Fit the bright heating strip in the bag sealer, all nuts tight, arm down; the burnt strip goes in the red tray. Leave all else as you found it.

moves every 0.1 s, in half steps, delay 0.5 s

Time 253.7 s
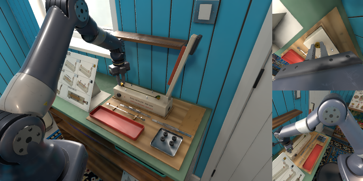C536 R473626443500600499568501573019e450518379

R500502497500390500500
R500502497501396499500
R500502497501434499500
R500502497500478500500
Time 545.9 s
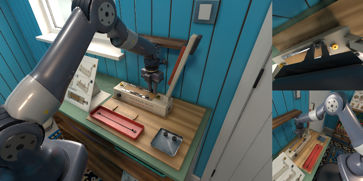C536 R517627421503600504587500450024e472518367

R500502500497392497500
R500502497499394496500
R500500497497392494500
R499500499497394494500
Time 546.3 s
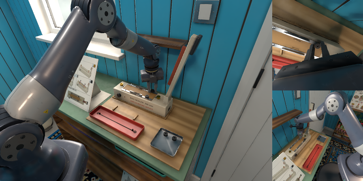C536 R517627422503600504595496530024e472518367

R499500499497394494500
R499500499497392494500
R499500499496400496500
R499502499497438497500
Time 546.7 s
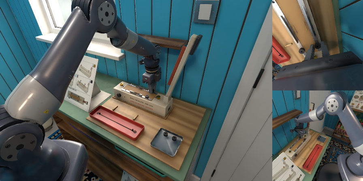C536 R517627421503600504542495591024e472518367

R499502499500478500500
hold
hold
R500500497500520500492
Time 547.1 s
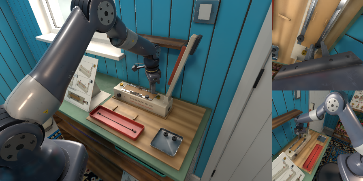C536 R517626422503600504464497593024e472518367

R500500497501542501500
R499502499503570503500
R500502497504594504500
R500502497504606504497
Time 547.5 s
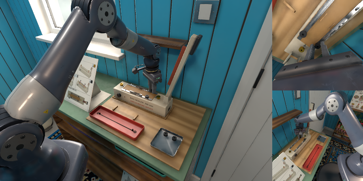C536 R517627422503600504455497589024e472518367

R500502497504608504500
R500502497501608504500
R499502499503608506500
R499502499504608504500
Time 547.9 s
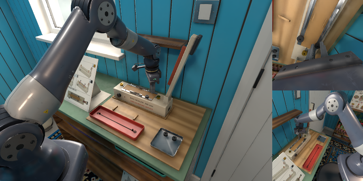C536 R517627422503600504504496600018e472518367

R499502499504610504500
R500502497504608504500
R500502497503606506500
R500502497503608506500
